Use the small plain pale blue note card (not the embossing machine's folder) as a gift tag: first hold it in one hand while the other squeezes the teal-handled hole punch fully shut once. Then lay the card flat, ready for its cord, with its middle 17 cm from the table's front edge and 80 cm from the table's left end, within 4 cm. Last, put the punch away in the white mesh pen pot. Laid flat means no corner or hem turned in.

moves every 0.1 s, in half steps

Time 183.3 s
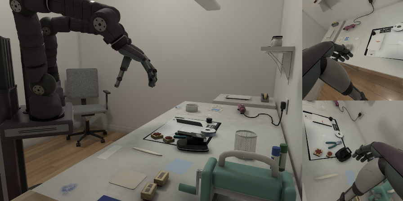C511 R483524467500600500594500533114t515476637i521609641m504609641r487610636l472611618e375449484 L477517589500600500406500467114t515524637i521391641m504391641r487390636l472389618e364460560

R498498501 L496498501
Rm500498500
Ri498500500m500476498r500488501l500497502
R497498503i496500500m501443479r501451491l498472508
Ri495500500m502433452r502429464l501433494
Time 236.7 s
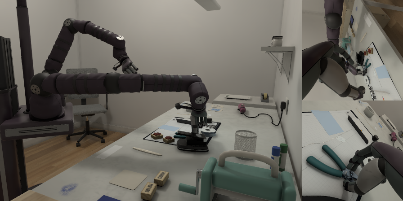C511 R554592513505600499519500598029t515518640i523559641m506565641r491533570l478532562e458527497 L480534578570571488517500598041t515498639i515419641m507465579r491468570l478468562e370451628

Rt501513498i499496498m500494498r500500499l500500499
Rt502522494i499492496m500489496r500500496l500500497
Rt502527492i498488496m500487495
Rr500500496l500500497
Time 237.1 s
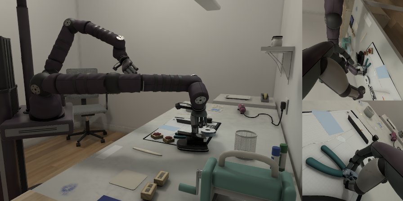C511 R554592513505600499519500598024t515523639i523559640m507564640r491533566l478532560e458527497 L480534578570571488517500598041t515498639i515419641m507465579r491468570l478468562e370451628

Rt502525493i498487496m499486495r500501496l500501497
Rt501522494i499489496m499488495l500501497
Rt501517496i499491497m499490496r500501497l500501497
Ri499492497r500501497l500501497
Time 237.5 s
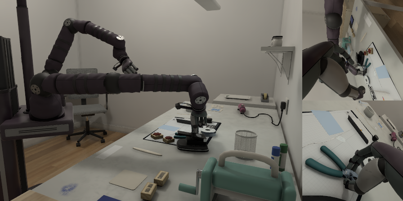C511 R554592513505600499519500598024t515522639i524559640m506563640r491534562l478533556e458527497 L480534578570571488517500598041t515498639i515419641m507465579r491468570l478468562e370451628

Rr500501497l500501497
Rr500501497l500501497
R496492501
R496484501r500501498l499501498
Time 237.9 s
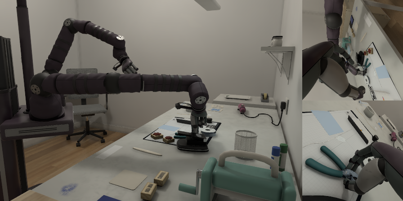C511 R554592513505600499519500598024t515522639i524559640m506563640r491535559l478534553e458527497 L480534578570571488517500598041t515498639i515419641m507465579r491468570l478468562e370451628

R496468501
R496454501499502498500
R497436497498502492500
R500422492496502487500t501519495i498491497r500501500l500501500
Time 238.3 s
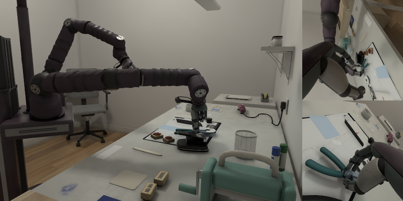C511 R554583513508600498519500598024t515522639i524559640m506563640r491536558l477535552e457522493 L480534578570571488517500598041t515498639i515419641m507465579r491468570l478468562e370451628

R502406485494502477500t502522494i498490496m500489496
R508398483492502469500t502525493i498489496m500488495e458424431
R512396476489502461500t502526492i498488495m500487495
R519398470490502457500
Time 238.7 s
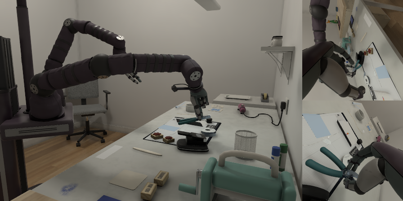C511 R558565509528596492521502598023t515523639i523559640m506563640r491537558l477536552e450507480 L480534578570571488517500598041t515498639i515419641m507465579r491468570l478468562e370451628

R526408460489504451500
R532420452488504447500
R537432446487504444500
R542438441484504442500
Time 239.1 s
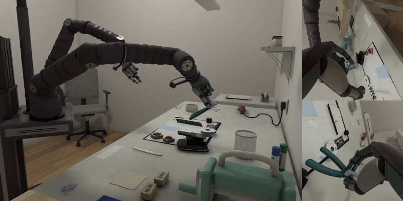C511 R566551499557581484524502597023t515523639i523559640m506563640r491537558l477536552e440497471 L480534578570571488517500598041t515498639i515419641m507465579r491468570l478468562e370451628

R546442440484504442500
R548444439484504442500
R549450437487504445500
R549460437488504449500
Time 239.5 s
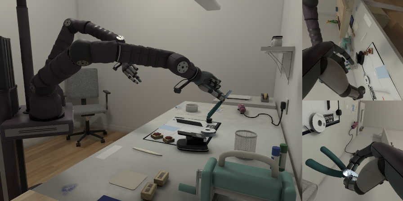C511 R576540487581554476527502596023t515523639i523559640m506563640r491537558l477536552e435494466 L480534578570571488517500598041t515498639i515419641m507465579r491468570l478468562e370451628

R553476436488502456500
R555488435489502461500
R557500435490502465500
R554506433492502471500
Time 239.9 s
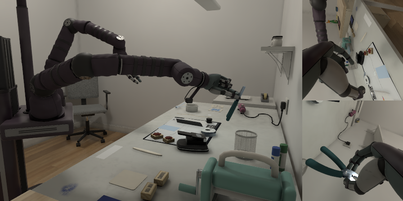C511 R588537475591532473529501596023t515523639i523559640m506563640r491537558l477536552e438507462 L480534578570571488517500598041t515498639i515419641m507465579r491468570l478468562e370451628

R549510439493502475500
R543510445494502479500
R531508460495502483500
R520506474497502488500
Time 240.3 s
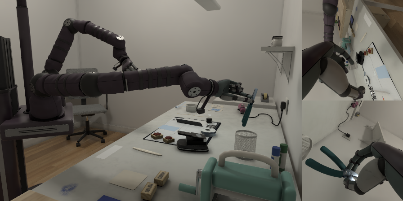C511 R596539466594520471530500595023t515523639i523559640m506563640r491537558l477536552e444524464 L480534578570571488517500598041t515498639i515419641m507465579r491468570l478468562e370451628

hold
R501498498
hold
hold
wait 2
